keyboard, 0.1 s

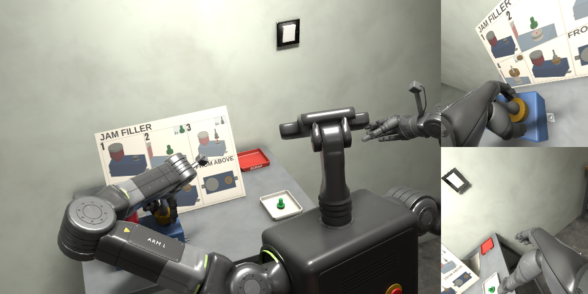R 373 713 1176, -86 47 19, 34 27 90, 96, tips 15 -12 123, 21 106 124, 4 106 125, -13 107 122, -28 104 102. L -218 842 1023, -1 100 -1, 75 0 -67, 57, tips 15 -10 124, 24 -83 125, 7 -83 125, -10 -41 63, -22 -40 56. Base. Camera 955, -4 53 85, 100 7 0

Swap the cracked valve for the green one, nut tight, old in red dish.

L> e10
